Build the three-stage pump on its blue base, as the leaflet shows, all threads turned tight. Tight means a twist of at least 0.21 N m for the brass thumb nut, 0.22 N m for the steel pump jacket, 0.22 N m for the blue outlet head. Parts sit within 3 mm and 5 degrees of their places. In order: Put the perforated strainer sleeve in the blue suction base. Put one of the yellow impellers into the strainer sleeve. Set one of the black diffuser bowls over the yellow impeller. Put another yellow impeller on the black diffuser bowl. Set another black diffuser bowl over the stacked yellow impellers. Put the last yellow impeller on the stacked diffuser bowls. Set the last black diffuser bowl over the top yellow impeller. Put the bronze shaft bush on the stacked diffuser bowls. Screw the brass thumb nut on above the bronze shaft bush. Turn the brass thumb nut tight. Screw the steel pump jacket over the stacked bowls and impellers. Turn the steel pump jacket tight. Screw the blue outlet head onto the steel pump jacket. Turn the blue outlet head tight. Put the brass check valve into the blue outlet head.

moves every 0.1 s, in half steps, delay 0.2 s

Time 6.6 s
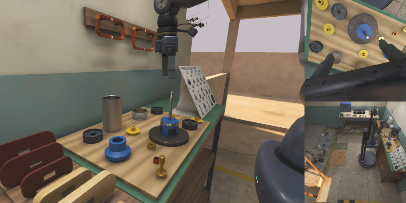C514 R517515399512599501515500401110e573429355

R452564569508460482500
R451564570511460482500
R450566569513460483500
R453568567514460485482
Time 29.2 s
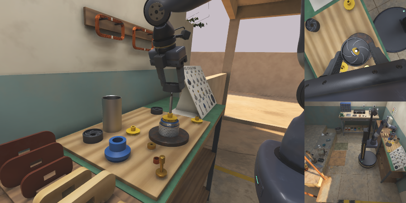C514 R523521386527591531574500432065e576426344

R502556499
R502558499
R503558501
R501550502
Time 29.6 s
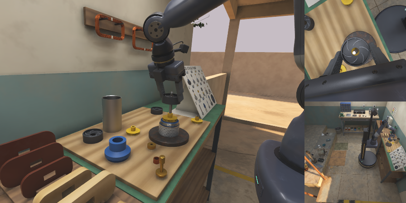C514 R523531386528591530574500432065e572428345

R501538502
R503526501
R502518499
R502514499
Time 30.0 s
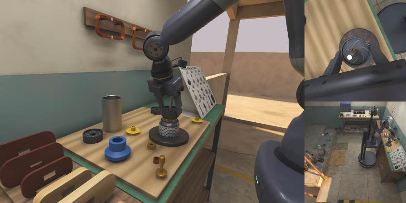C514 R523543386528591530574500432065e565431348

R500512500
R501506502
hold
hold
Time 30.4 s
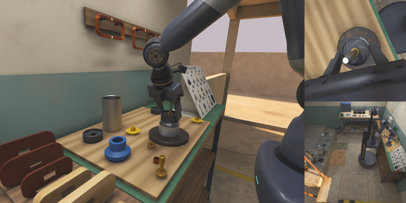C514 R523546386528591530574500432065e564432348

R503502501500500500511
hold
hold
hold
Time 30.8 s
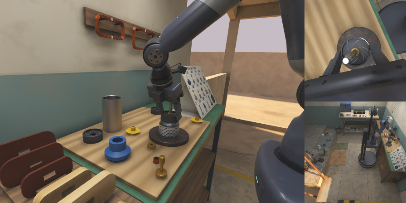C514 R523546386528591530574500432074e563432348

R502486499
R502462499
R500440500
R503426501
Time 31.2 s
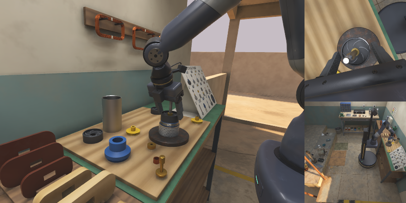C514 R524544386528591530574500432076e564432348

R503424501
R503424501
R508440507498500501500
R520466518495500503500
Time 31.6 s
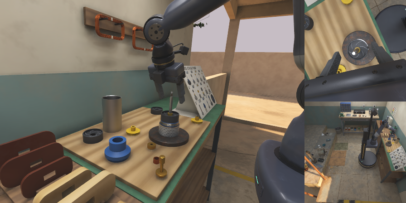C514 R523529386527591530574500432076e572428345

R537498536491500508500
R554524554488500511500
R562542563486500512460
R564552567485500514500
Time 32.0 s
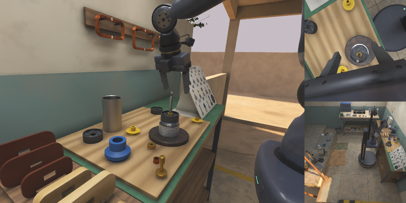C514 R531525393522594525574500432076e582425346

R564554567485500514500
R563556565485500514500
R562558563486500512500
R561560562486500512500
